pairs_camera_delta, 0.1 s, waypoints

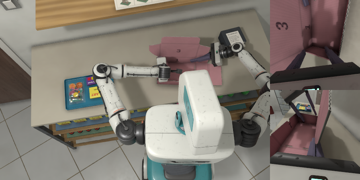R 344 -181 1515, -83 15 53, 6 -93 35, 3. L 147 -139 1490, 2 -21 98, 11 97 20, 88. Base. Camera 2240, -7 -38 -92

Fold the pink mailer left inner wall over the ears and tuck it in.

R: position x=+4 y=+1 z=+3 rotation rx=-0.2 ry=-0.1 rz=-0.8 grip=-3 | L: position x=-6 y=+11 z=+28 rotation rx=-0.7 ry=-1.2 rz=+0.1 grip=+1 | base forward=+0 left=+0 turn_left=+0.0
